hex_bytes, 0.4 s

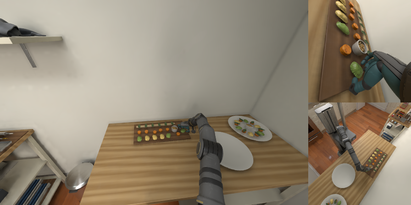R 241 675 656, 9 99 11, -78 0 62, 29, tips 13 10 91, 13 68 91, 5 37 63. Base. Camera 689, 0 52 85, 100 0 0

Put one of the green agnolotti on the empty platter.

80D803855800800800A38800800800800800800800800800800800800
